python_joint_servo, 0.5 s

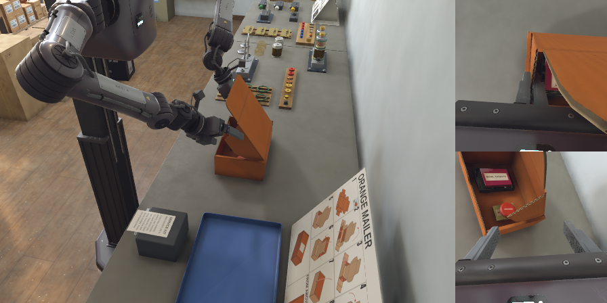R joints 89 74 -137 125 4 -15 28, 431 -161 187, 55 52 -65, 83 -26 50, 100. L joints 77 40 -115 119 -49 -58 153, 435 121 144, 57 0 -82, -1 -100 -1, 2. Torso joints 944. Base. Camera 622 -1048 851, -16 77 -62, 98 21 1
right.servo_j([1.552, 1.288, -2.394, 2.185, 0.073, -0.270, 0.490])
right.gripper.move(0.100)
left.servo_j([1.340, 0.703, -2.003, 2.072, -0.854, -1.006, 2.678])
left.gripper.move(0.002)
torso.move(0.944)
base.move(0.000, 0.000, 0.000)

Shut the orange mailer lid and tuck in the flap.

right.servo_j([1.248, 1.056, -2.115, 1.860, 0.078, 0.052, 0.292])
right.gripper.move(0.067)
left.servo_j([1.340, 0.705, -2.010, 2.073, -0.835, -1.010, 2.666])
left.gripper.move(0.000)
torso.move(0.945)
